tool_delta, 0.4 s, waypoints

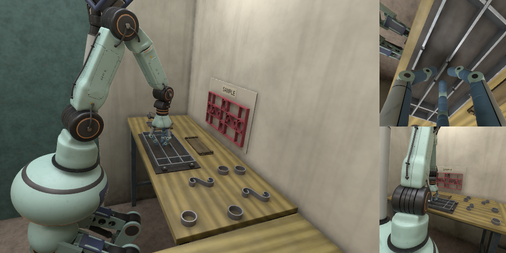R -107 466 1020, -1 100 1, 92 0 38, 25, tips 0 -22 146, 17 10 146, -18 10 146. Base. Camera 507, 3 34 94, 100 -8 0

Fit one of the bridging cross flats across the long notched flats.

R593523473477507455501t500501500i501500500m499500500 B500500500
